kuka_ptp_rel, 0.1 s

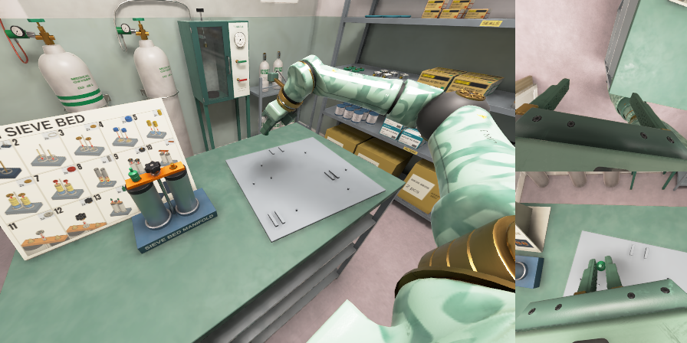R joints 109 67 -92 92 -112 74 -11, 610 -388 169, 52 16 -84, 29 -96 0, 16. L joints 155 74 -126 110 154 -128 78, 409 406 232, 0 0 -100, 0 -100 0, 110. Torso joints 276. Base. Head -34 40. Camera 162 -48 460, 63 -43 -65, -56 -83 0

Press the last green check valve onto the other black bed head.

R: PTP_REL {A1 0.76, A2 -1.31, A3 -0.04, A4 0.85, A5 1.91, A6 0.47, A7 -2.63}
R: GRIP(0.0)
